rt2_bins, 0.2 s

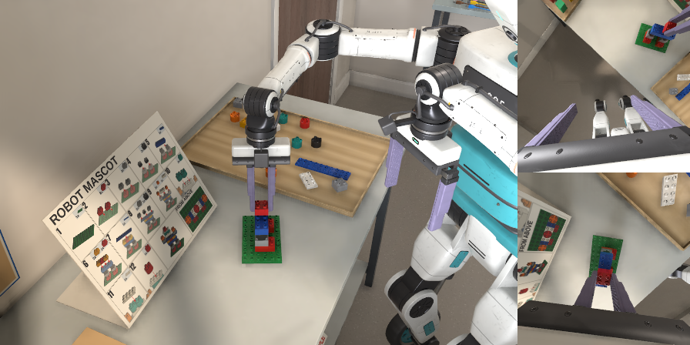R 564 -215 116, 7 16 -98, -91 40 0, 31. L 368 60 277, 0 0 -100, 0 -100 0, 128. Base. Camera 977 673 1001, -32 -71 -63, -91 42 0

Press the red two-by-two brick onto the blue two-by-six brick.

0 128 128 123 128 128 126 254 128 128 128 128 128 128 0 128 128 128
